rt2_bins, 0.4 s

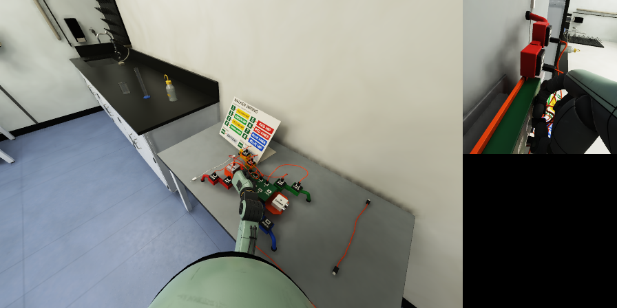R 594 -92 98, 69 -54 -49, 65 76 8, 0, tips 20 43 128, 33 67 131, 8 54 76, -13 51 68. Base. Head 0 44. Camera 112 1 736, 72 0 -69, 0 -100 0

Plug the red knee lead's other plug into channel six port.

0 128 128 128 128 128 128 254 130 129 127 128 128 128 128 128 128 128 128 128 128 128 128 128 128
